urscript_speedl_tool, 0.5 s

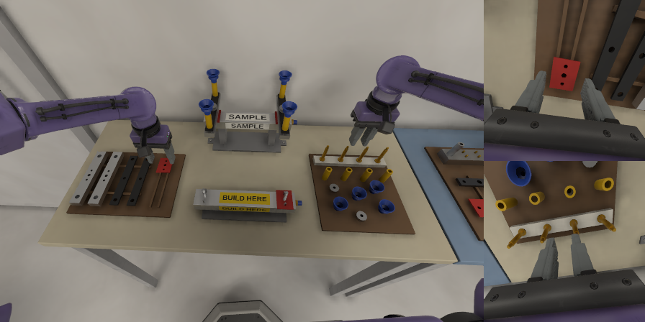R 346 494 457, 0 100 0, -100 0 4, 24. L -251 557 438, 0 100 0, -100 0 4, 55. Base. Camera 1463, 0 79 61, 100 0 0

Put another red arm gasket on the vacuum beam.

speedl(in_tool([0.000, 0.000, 0.000, 0.00, 0.00, 0.00]), a=5) # right
rq_move(190) # right
speedl(in_tool([0.001, -0.001, 0.012, 0.00, 0.00, 0.00]), a=5) # left
rq_move(105) # left
set_base([0.000, 0.000, 0.000])
